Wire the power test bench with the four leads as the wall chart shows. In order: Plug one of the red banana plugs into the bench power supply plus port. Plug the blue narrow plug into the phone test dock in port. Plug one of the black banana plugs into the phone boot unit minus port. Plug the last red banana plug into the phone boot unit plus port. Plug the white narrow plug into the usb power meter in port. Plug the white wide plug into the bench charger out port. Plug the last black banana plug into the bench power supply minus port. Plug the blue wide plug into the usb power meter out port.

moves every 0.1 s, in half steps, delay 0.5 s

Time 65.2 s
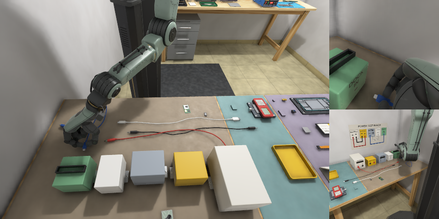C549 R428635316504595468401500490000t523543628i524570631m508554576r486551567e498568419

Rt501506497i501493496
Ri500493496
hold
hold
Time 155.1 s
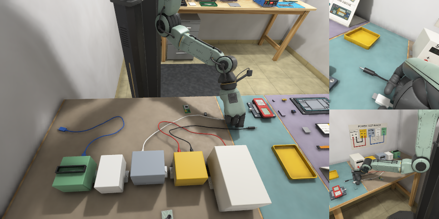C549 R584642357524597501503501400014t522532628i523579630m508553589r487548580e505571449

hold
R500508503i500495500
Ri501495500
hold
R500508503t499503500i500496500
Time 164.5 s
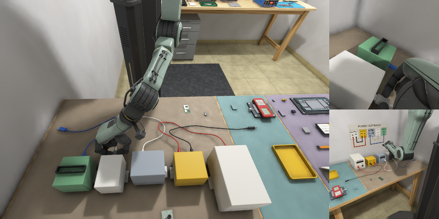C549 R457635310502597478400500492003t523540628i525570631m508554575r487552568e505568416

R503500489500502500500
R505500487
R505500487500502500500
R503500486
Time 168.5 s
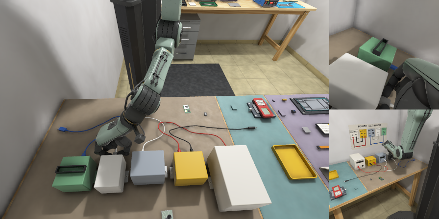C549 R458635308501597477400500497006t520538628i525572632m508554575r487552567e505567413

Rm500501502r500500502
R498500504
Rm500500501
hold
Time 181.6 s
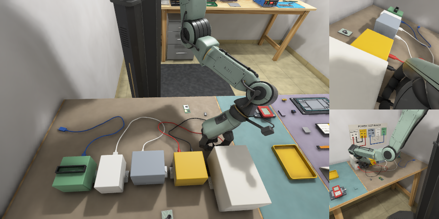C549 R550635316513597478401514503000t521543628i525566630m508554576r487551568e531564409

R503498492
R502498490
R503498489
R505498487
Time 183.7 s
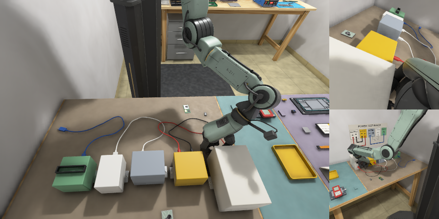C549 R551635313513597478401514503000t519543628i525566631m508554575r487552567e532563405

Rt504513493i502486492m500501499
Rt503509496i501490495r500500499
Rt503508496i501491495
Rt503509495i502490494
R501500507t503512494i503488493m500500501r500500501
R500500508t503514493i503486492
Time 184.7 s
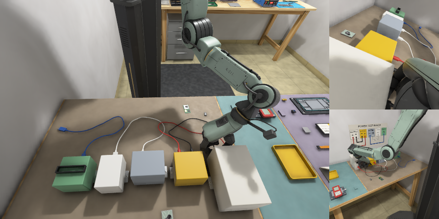C549 R551635313513597478401514503000t520542628i526565631m508555575r487552566e532563407

Rt503520489i504481487
R501500501
R502500496t502515492i503485491
Rt501505498i501495497
Rt501499500i499500500
hold
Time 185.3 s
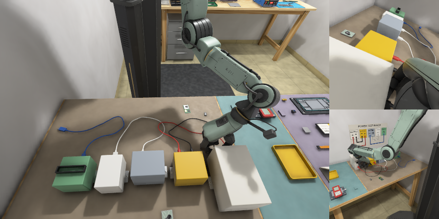C549 R551635313513597478401514503000t521543628i525565631m508555575r487552567e532563407

Rt501499500i500500499
R501500501t501499500i500500499
Rt501496500i500502499
R500500503t501492500i499508499m500499504r500498503
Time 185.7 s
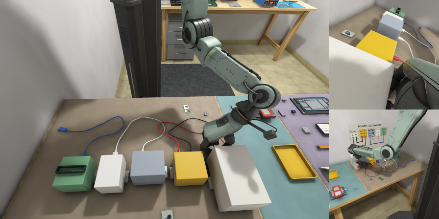C549 R551635313513597478401514503000t519543628i525566631m508555576r487552567e532563406

Rt501494500i499510499m500499507r500497507
Rt501498501i499507500m500500507r500497508
Rt501501500i500501500m500500507r500498507
Rt500502500m500499506r500499505
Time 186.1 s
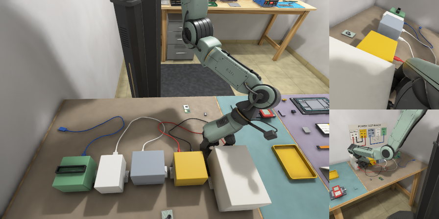C549 R551635313513597478401514503001t520541628i524568631m508555576r487552567e532563406

R498498504m500499505
Rt500501500m500500502r500500502
R497500503m500500502
hold
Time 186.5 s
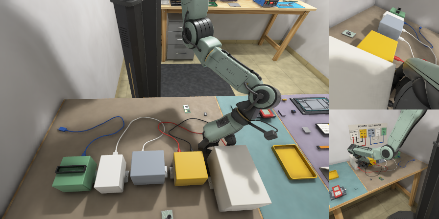C549 R551635313513597478401514503012t522535628i523577630m508554582r487549574e532563406

R498500504
R500494506
R500482508
R499462514
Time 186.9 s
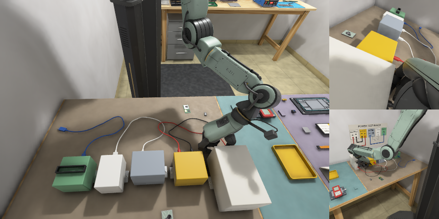C549 R551635313513597478401514503009t522537628i524576630m508553588r487548579e532563406

R499440523
R500436544499500499500t500496500i499504500
R498450572499502496500
R495470592499506490500
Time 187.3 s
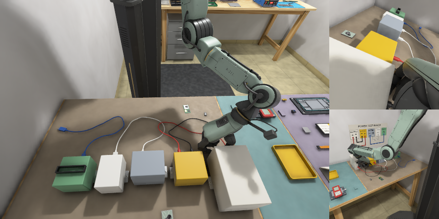C549 R551634313513597478401514503008t522537628i524576630m508553590r487548579e532563406

R495488592497510481500
R495500578497512479500
R496504555498510483500
R499504531
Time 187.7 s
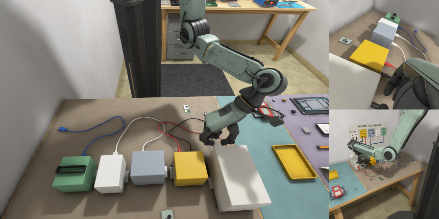C549 R551623318514596477401515503010t522536628i523577630m508553590r487548579e530566412

R499502514500502497500
hold
hold
hold
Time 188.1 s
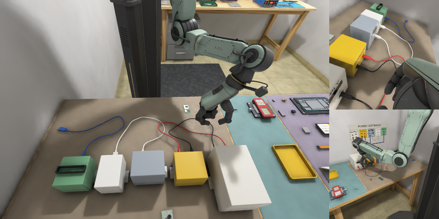C549 R550619336523594473404526509014t522533628i523580630m508553590r487548579e521570427

hold
R500502503
R501504501
hold
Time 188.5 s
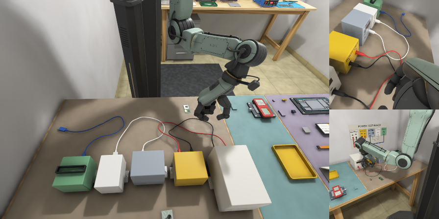C549 R550619339526592472405530511014t522533628i523580630m508553590r487548579e519571431

hold
hold
B500500499
B500500495
B501500490
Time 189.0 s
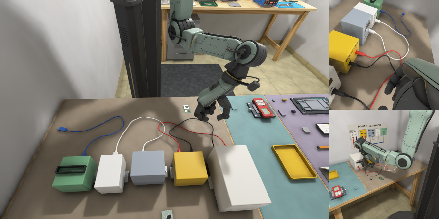C549 R550619339526593473405530511014t522533628i523580630m508553590r487548579e519571431

B501500483
B501500478
B502500472
B503500468
B503500463
R499502501 B503500458
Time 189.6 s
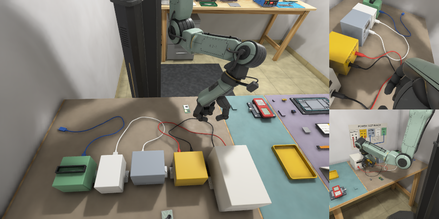C549 R549619338526593472405530512014t522533628i523580630m508553590r487548579e519571430

B504500453
R498500504 B504500449
B504500445
B504500442
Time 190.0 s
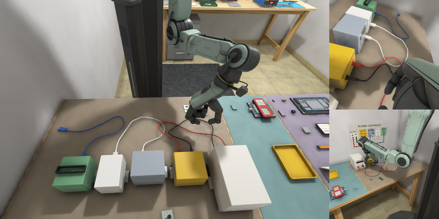C549 R539619334523593470407530520014t522533628i523580630m508553590r487548579e517571428

B504500439
B504500437
B505500434
R500500503 B505500433
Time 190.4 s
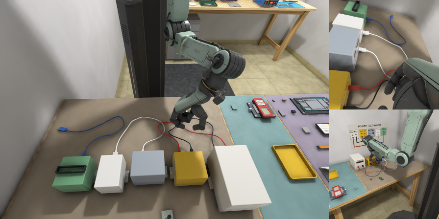C549 R523619328519593467411530533014t522533628i523580630m508553590r487548579e515571424

B505500431
B505500431
B505500430
B504500431
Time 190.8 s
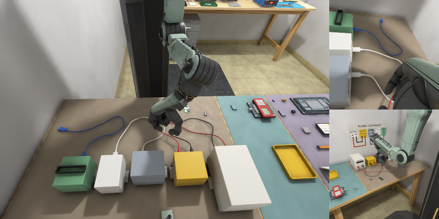C549 R501619324513593464418530549014t522533628i523580630m508553590r487548579e510571420

B504499431
B505499433
B505499435
B505499438
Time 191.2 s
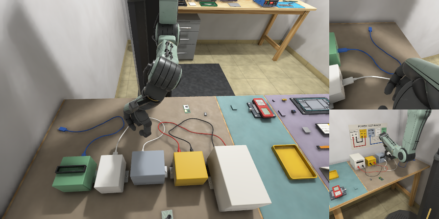C549 R476619324505593462430530565014t522533628i523580630m508553590r487548579e505571416

B504499440
B504499442
B504499446
B504499450
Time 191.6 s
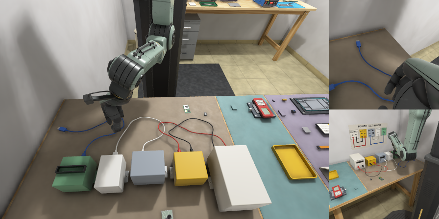C549 R452619330496593462445530578014t522533628i523580630m508553590r487548579e498571413

B503499455
R497504500 B502499459
B502499464
B502499468
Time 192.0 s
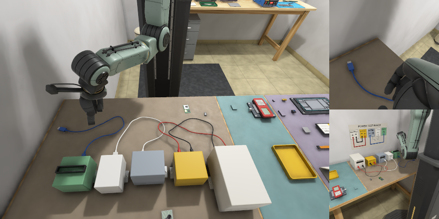C549 R429620338490593464461530587014t522533628i523580630m508553590r487548579e492571411

B500499472
B499499477
B500499483
R497506497 B501499491
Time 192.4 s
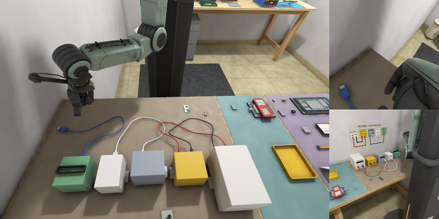C549 R416619348485593465473530592014t522533628i523580630m508553590r487548579e487571411

B501499498
R499502501
R500500503
hold
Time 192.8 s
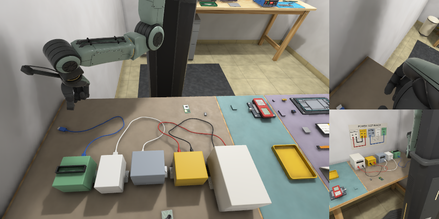C549 R409619355482592467481530594014t522533628i523580630m508553590r487548579e484571411

hold
hold
hold
hold
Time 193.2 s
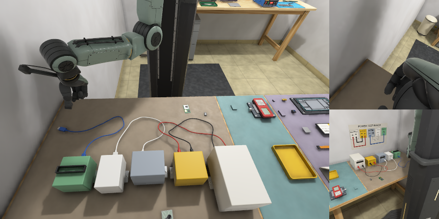C549 R407619356481593467483530594014t522533628i523580630m508553590r487548579e483571411

hold
hold
R492506491506502500500 B500500500
R488512478510502502500
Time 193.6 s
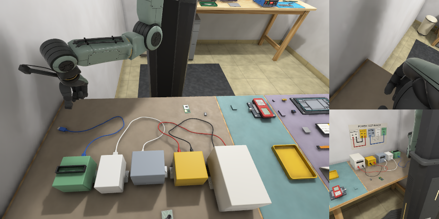C549 R407619356481593467483530594014t522533628i523580630m508553590r487548579e483571411

R482518460515504502500
R477524448520506501500
R475526447521506502500
R478528455518506502500
